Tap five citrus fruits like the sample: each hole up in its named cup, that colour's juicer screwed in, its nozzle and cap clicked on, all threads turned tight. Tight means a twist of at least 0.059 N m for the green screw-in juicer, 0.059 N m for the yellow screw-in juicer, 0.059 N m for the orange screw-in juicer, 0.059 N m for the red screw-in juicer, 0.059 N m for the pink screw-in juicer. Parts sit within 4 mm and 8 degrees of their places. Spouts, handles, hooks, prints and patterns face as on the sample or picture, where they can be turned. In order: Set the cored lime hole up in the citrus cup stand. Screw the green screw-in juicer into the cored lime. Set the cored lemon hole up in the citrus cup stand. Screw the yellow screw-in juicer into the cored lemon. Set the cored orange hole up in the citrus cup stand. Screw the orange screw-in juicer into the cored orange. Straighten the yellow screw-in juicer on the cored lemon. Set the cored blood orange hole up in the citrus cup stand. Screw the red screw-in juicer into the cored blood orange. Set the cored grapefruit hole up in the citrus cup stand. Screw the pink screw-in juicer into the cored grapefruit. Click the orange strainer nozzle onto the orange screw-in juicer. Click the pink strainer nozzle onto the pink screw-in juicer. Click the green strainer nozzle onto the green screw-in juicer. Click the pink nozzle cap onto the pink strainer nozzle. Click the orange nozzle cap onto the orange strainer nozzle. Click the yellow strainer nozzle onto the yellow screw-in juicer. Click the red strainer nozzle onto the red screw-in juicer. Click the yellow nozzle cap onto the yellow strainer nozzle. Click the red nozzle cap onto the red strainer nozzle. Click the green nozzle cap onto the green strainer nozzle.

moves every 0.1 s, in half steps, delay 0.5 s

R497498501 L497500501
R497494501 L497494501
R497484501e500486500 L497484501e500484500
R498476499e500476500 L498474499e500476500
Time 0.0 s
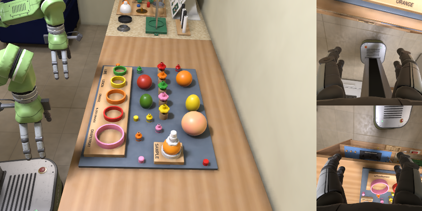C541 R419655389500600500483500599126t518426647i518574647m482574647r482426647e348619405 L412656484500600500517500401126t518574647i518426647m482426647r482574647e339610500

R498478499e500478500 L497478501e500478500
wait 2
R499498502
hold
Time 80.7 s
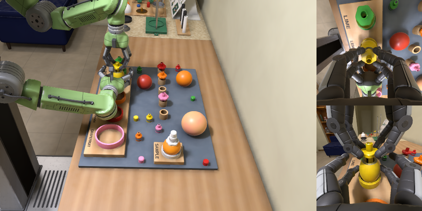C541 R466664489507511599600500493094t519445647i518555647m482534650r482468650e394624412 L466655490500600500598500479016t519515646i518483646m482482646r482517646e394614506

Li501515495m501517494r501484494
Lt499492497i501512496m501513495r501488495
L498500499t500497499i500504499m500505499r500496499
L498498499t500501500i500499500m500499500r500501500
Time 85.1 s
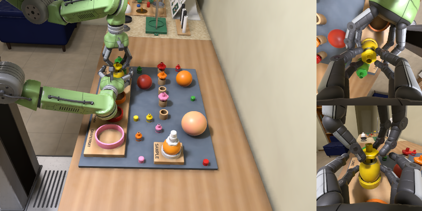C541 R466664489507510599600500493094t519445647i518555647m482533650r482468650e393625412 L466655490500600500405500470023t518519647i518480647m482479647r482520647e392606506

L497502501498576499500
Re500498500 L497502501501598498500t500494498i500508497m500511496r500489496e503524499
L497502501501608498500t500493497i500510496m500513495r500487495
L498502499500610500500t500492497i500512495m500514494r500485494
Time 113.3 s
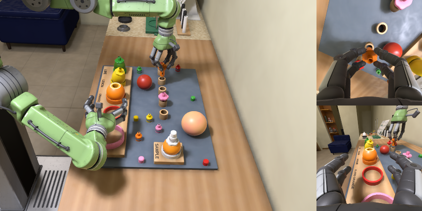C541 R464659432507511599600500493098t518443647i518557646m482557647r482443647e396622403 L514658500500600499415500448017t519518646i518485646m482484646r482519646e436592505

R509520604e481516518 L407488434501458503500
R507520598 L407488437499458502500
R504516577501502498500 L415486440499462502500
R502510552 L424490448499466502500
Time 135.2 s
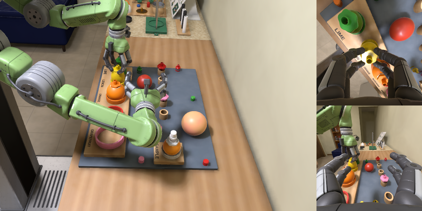C541 R496637441499500600600500501098t518443647i518557646m482557647r482444646e426613398 L466660490499600500587501451019t519517646i518482646m482482646r482518646e392610506

hold
L497500501
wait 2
Lt500495498i500506498m500507498r500494498
Lt500501500i500501500m500501500r500499500
L497498501i500499500m500499500r500501500
Lt500502500i500499500m500498500r500501500
Lt500502500i500498500m500498500r500502500
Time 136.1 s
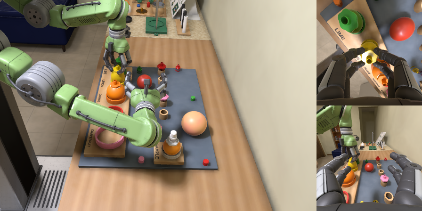C541 R496637441499500600600500501098t518443647i518557646m482557647r482444646e426613398 L466660490499600500587501451021t519518646i518481646m482481646r482519646e393610506

L499496502t500503500i500497500m500497500r500502500
L499484502t500509500i500490500m500491500r500510500
L497470501t500509500i500490500m500491500r500510500
L497460501i500493500r500507500
L497456501e508488498
L497462501e508494498
L499472502e508496498
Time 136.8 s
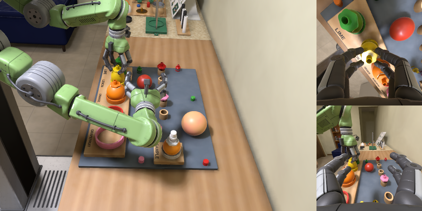C541 R496637441499500600600500501098t518443647i518557646m482557647r482444646e426613398 L466659490498600500587501451027t519521646i518479646m482478647r482522646e393610506

L499486502
hold
hold
hold
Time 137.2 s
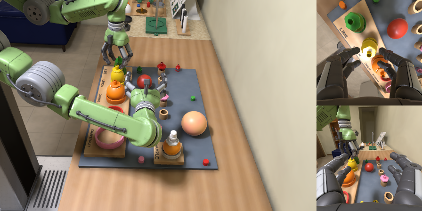C541 R496637441499500600600500501098t518443647i518557646m482557647r482444646e426614398 L466651490499600500587501451043t519529646i518470646m482470647r482530646e393607506

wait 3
R498498499 L509498501498476499500t500506500i500494500m500494500r500506500
L522498503500452500500t500512500i500488500m500488500r500512500e524500496
Re504494498 L531496504500434500500t500516500i500483500m500484500r500517500e532498495
L534496503500428500500t500517500i500483500m500483500r500517500e532496495
L534496503501426498500e532494495
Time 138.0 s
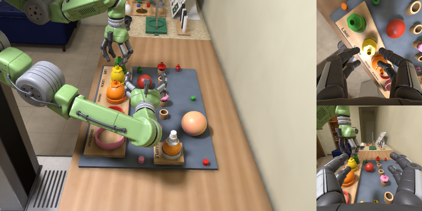C541 R496637441499500600600500501098t518443647i518557646m482557647r482444646e426614398 L466649490498600500587501451043t519530646i518470646m482470647r482530646e394606506

L534498503501424498500e531494496
L534496503501424498500
L534496503500424500500
L534496503500424500500e534490496
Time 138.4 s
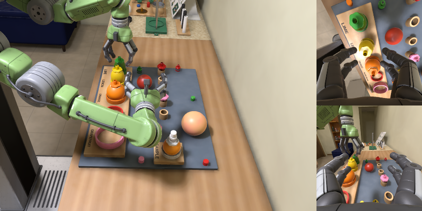C541 R496637440499500600600500501098t518443647i518557646m482557647r482444646e426614398 L470648491498600499598502478064t519540646i518460646m482460647r482540646e398606505

L534494503499424497500e533496498
L534496503501424498500
R497498501 L534496503501424498500
L531498504501428498500
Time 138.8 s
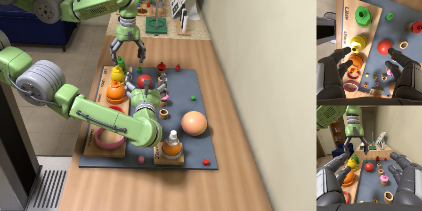C541 R497637440499500600600500501098t518443647i518557646m482557647r482444646e426613398 L478648491499600499595501532086t519552646i518449646m482449647r482551646e405604504

L529502503500432500500
L527516503498438499500
L525532502499444497500
L518552502501460498500
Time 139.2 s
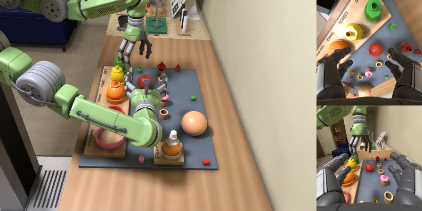C541 R497637440499500600600500501098t518443647i518557646m482557647r482444646e426613398 L485647492499600499564501577086t519552646i518449646m482449647r482551646e411601504

L509564501500476500500
L502558501500490500500
L499544502499496497500
L497524501
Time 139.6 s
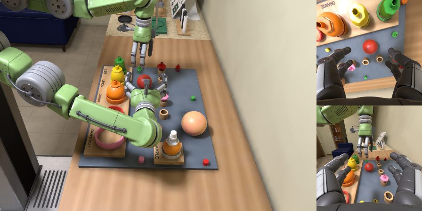C541 R496637440499500600600500501098t518443647i518557646m482557647r482444646e426613398 L492649492499600499520501598087t519552646i518449646m482449647r482551646e417598503

R496498502
hold
hold
hold
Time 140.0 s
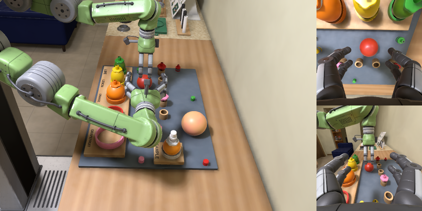C541 R497637440499500600600500501098t518443647i518557646m482557647r482444646e426613398 L495661492499600500499500600087t519552646i518449646m482449647r482551646e419602503

hold
hold
L500498500
hold
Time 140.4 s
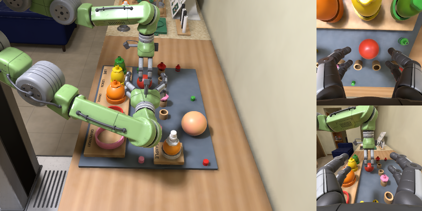C541 R496637440499500600600500501098t518443647i518557646m482557647r482444646e426613398 L495664492500600499499501600087t519552646i518449646m482449647r482551646e418604503

hold
L497498501
hold
L497500501t500494500i500503500m500502500r500497500
L496514502t500492500i500506500m500505500r500494500
L493532503502500501500
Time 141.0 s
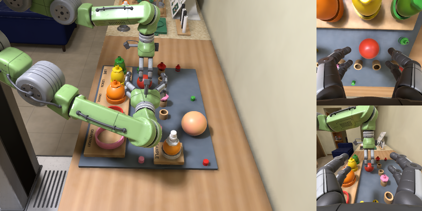C541 R496637440499500600600500501098t518443647i518557646m482557647r482444646e426613398 L495664492500600499499501600087t519552646i518449646m482449647r482551646e419604503

L493542503t500498500i500506500m500505500r500494500
L496540499i500505500m500505500r500494500
L497536501i500505500m500505500r500495500
L497530501t500498500i500505500m500505500r500495500
L497518501t500495500i500505500m500505500r500495500
Li500505500m500505500r500495500
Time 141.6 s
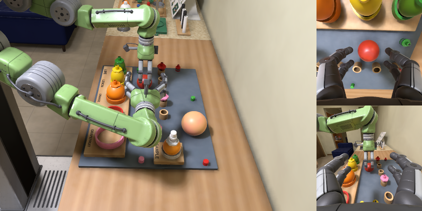C541 R496637440499500600600500501098t518443647i518557646m482557647r482444646e426613398 L495667493500600500499500600075t519545646i518453646m482452647r482547646e418605503

L497498501t500495500i500505500m500505500r500495500
Lt500495500i500505500m500505500r500495500
Lt500495500i500505500m500505500r500495500
Lt500495500i500501500m500505500r500500501
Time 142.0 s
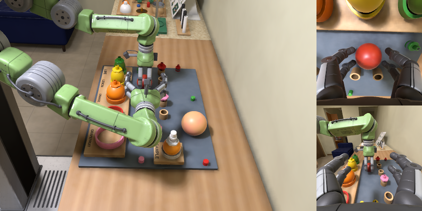C541 R496637440499500600600500501098t518443647i518557646m482557647r482444646e426613398 L495675492500600500499500600068t519544646i518460646m482458647r482540646e418608503

Lt500495500i500499500m500500499r500501500
Lt500499500i500502500m500502500r500498500
Lt500495499i500511498m500510498r500490498
Lt500490498i500519496m500519496r500482496
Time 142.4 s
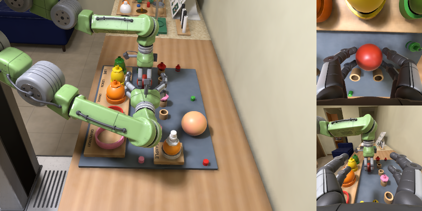C541 R496637440499500600600500501098t518443647i518557646m482557647r482444646e426613398 L495676492500600500499500600057t519537646i518464646m482463647r482535646e418608503

Lt500486497i500522495m500523495r500478495
Lm500520495
Lm500519496
hold
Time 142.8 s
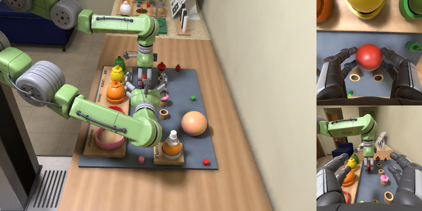C541 R496637440499500600600500501098t518443647i518557646m482557647r482444646e426613398 L495676492500600500499500600054t519535646i518464647m482464647r482535647e418608503

L497494501
L498478499497500501500
R496498502 L499460497493500500500
L499448490481500500500
L498444482467500500500
L498452477458500499500
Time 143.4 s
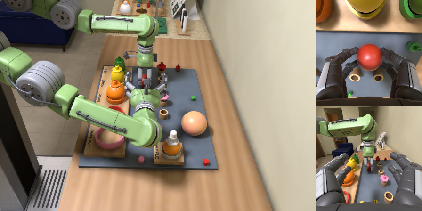C541 R496637440499500600600500501098t518443647i518557646m482557647r482444646e426613398 L495676492500600500499500600048t519533646i518468646m482468646r482533646e418608503

L499462476455500499500
L499468476454500501500
L500468474452500500500
L500470474452500500500
